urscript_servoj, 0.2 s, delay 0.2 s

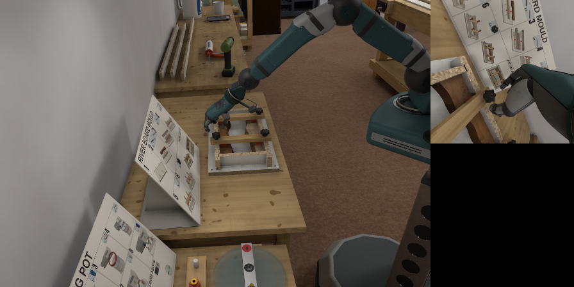R joints -36 46 88 5 -31, 613 398 89, 30 -17 -94, 49 87 0, 27, tips 15 18 124, 15 76 125, 6 44 74. Torso joints 714. Base. Camera -182 1160 732, 61 -58 -54, -72 -69 -7
servoj([-0.6303, 0.8009, 1.5292, 0.0830, -0.5466])
rq_move(183)
set_thumb([0.015, 0.018, 0.124])
set_index([0.015, 0.076, 0.125])
set_middle([0.006, 0.044, 0.074])
set_torso([0.714])
set_base([0.000, 0.000, 0.0000])

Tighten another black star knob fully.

servoj([-0.6295, 0.8073, 1.5198, 0.0973, -0.5093])
rq_move(182)
set_base([0.000, 0.000, -0.0005])
